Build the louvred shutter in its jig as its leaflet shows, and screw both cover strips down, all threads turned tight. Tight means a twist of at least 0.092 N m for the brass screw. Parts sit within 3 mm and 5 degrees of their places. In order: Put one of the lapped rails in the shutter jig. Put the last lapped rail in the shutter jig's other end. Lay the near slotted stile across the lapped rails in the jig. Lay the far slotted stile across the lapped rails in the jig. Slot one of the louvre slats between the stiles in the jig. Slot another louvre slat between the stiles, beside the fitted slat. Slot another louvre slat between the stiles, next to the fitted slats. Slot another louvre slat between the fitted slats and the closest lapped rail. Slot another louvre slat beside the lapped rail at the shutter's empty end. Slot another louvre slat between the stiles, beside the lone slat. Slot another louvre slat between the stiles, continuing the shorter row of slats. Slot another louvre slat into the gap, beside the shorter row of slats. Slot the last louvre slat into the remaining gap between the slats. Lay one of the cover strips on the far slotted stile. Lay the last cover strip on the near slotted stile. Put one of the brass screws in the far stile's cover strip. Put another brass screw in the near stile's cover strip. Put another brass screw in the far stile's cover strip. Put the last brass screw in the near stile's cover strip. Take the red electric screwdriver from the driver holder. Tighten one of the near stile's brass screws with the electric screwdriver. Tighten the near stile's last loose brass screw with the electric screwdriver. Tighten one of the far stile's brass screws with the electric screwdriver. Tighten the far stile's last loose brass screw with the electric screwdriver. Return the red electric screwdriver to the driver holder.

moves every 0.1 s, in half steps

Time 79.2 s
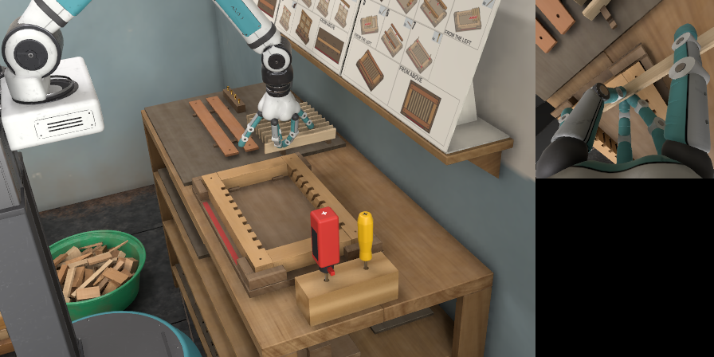C530 R493690623497599516534516407002t500491646i596469642m506507646r494507646l404469643e433548601

R484496368520500506500
R486496368520500506500
R486498370520498508500
R484500370518498508500
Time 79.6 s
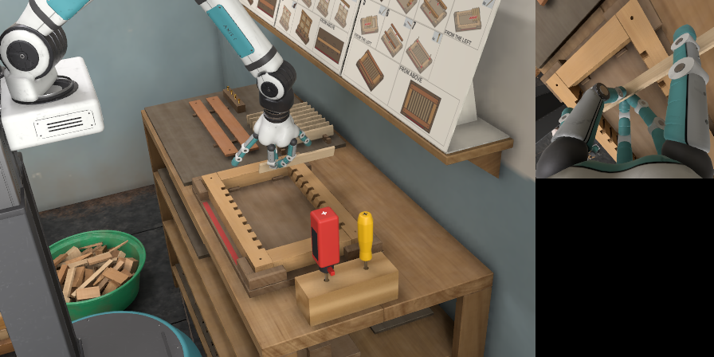C530 R490689595492595531533532411002t500491646i596469642m506507646r494507646l405469643e434548582

R484498370518500506500
R484498370518500506500
R484498370520500506500
R483506381518500508500
